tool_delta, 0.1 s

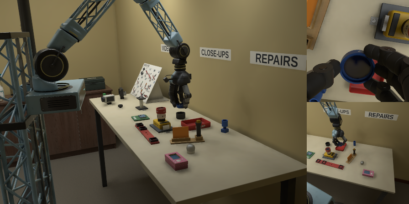R 128 399 1607, 0 100 0, -45 0 89, 51, tips 0 -39 175, 30 17 178, 0 36 178, -30 22 178. Base. Camera 564, -1 23 97, 100 6 0

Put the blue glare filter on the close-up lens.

R519562500500501462485t500521494i500490496m500490498r500488497 B500500500
